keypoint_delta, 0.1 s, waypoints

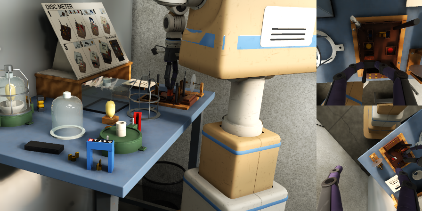R 233 178 1423, 0 100 0, -88 0 -47, 126, tips 0 -74 146, 0 74 147. L 67 338 1302, 1 100 0, 38 0 93, 23, tips 0 20 145, 0 -19 146. Base. Camera 413, 2 31 95, 100 -5 0

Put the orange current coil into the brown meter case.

R500500500500500500500500500 L500506501495501484505501512t500489496i500517494 B500500500
